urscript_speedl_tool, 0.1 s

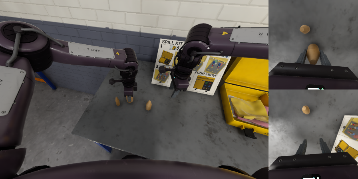R 202 435 329, 0 100 0, 1 0 100, 43. L -30 532 365, 0 100 0, 0 0 100, 43. Base. Head 0 52. Camera 580, 0 79 62, 100 0 0

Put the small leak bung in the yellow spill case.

speedl(in_tool([0.011, 0.004, 0.001, 0.00, 0.00, 0.00]), a=5) # right
rq_move(155) # right
speedl(in_tool([0.001, -0.003, -0.121, 0.00, 0.00, 0.00]), a=5) # left
rq_move(166) # left
set_base([0.000, 0.000, 0.00])
set_head([0.00, 0.00])
